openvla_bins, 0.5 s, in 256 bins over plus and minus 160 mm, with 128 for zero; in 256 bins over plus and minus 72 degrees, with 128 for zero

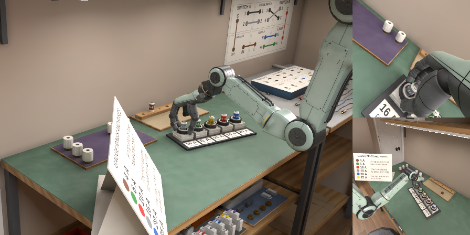R 26 37 1676, -9 92 39, -77 -31 55, 39, tips 19 24 148, 31 82 149, 7 82 149, -14 51 67. Base. Camera 723, 8 -92 -38

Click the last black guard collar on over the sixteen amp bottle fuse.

130 106 119 128 128 128 54 128 128 128 128 128 128 128 128 128 128 128 128 128 128 128
